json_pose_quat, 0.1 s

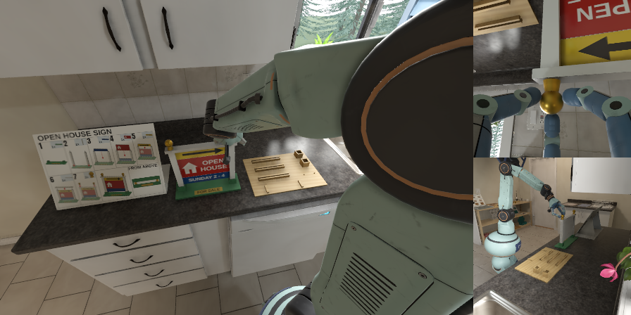R 483 -149 266, 56 -49 -67, 82 45 36, 27, tips 0 -22 145, 17 11 146, -18 11 146. Base. Head -37 41. Camera 39 159 634, 60 -45 -66, -60 -80 0
{"arm": {"position": [0.483, -0.149, 0.266], "rotation": [0.405, 0.524, 0.748, -0.043], "gripper": 0.027, "thumb": [0.000, -0.022, 0.145], "index": [0.017, 0.011, 0.146], "middle": [-0.018, 0.011, 0.146]}, "base": [0.000, 0.000, 0.000], "head": [-0.645, 0.720]}

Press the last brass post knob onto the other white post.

{"arm": {"position": [0.481, -0.146, 0.271], "gripper": 0.047, "thumb": [0.000, -0.032, 0.145], "index": [0.027, 0.016, 0.146], "middle": [-0.028, 0.016, 0.146]}, "head": [-0.643, 0.720]}
